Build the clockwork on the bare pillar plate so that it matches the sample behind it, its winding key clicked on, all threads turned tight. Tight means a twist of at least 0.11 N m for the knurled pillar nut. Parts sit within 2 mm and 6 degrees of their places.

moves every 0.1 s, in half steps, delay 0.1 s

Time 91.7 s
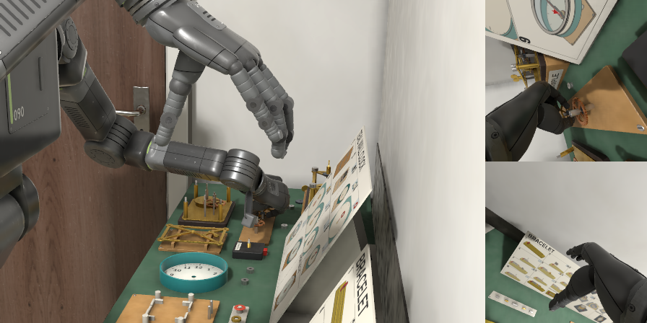C517 R496547428500600500599500487096t515488623i521606624m504606625r487607622l472604602e419547399 L514649649476566571403490476007t515469625i515437626m507457572r490459564l478461557e430605639

L501476484
L501468486l501500502
L501460492498500500500l501500501
L500456502492500497500
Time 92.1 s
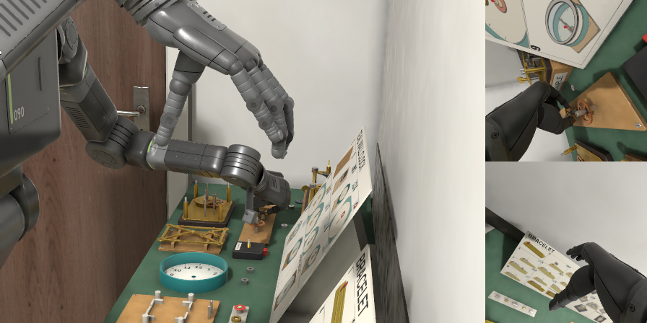C517 R496547428500600500599500487096t515488623i521606624m504606625r487607622l472604602e419547399 L514644646476567571403490476007t515469625i515437626m507457574r490459566l479461559e431605639

L497460512480500494500
L497470518463500491500
L496478520449500488500
L494482522441500487500
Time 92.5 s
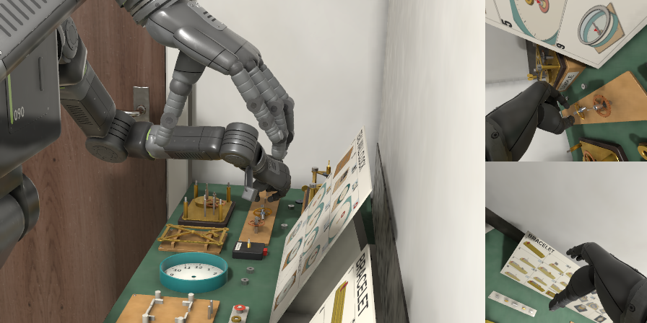C517 R496547428500600500599500487096t515488623i521606624m504606625r487607622l472604602e419547399 L514638647478576562403490477007t515469625i515437626m507457574r490459566l479461559e429602642

L494484522439500485500
L496486522437500485500
L496490522437500485500
L496494522437500485500
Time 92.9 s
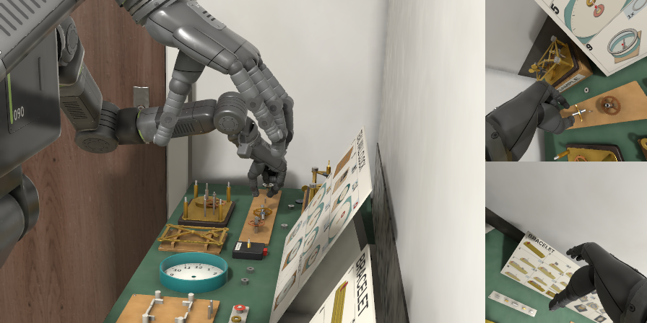C517 R496547428500600500599500488096t515488623i521606624m504606625r487607622l472604602e419547399 L514636650487596526402491481007t515469625i515437626m507457574r490459566l479461559e420599647

L494498522435498483500
L494502522435498483500
L496504524435500483500
L496508522437502485500
